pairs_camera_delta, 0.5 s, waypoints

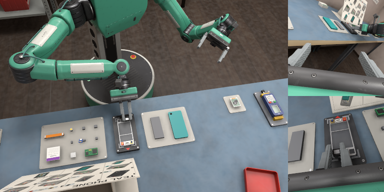R -71 89 1022, 13 99 1, -98 13 -11, 18. L 313 -204 1168, -53 79 -32, -82 -57 -4, 110. Base. Camera 1755, 2 -57 -82

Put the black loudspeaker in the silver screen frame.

R: position x=-2 y=+3 z=+5 rotation rx=-0.3 ry=+0.1 rz=-0.3 grip=-5 | L: position x=+0 y=+0 z=+1 | base forward=+0 left=+0 turn_left=+0.0
